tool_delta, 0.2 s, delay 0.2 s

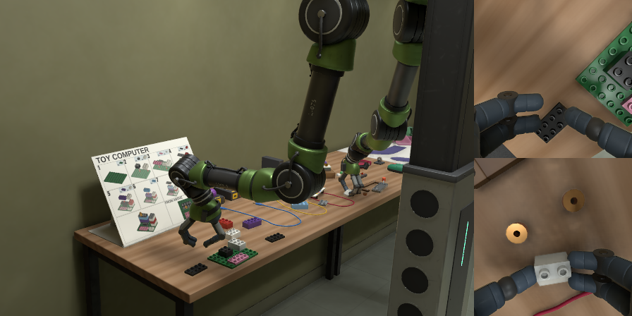R 486 665 1962, 3 100 -7, 40 -7 -91, 26, tips 0 -22 129, 12 22 130, -12 21 130. L -96 618 1324, -15 98 10, 99 16 -4, 20, tips 0 19 129, 12 -17 130, -12 -18 130. Base. Camera 672, 1 26 97, 100 -2 0

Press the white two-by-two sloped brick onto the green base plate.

R500500500500500500485t500508496i500492497m500494498 L471524499485484434499t500500500i500500500m500501500 B500500500
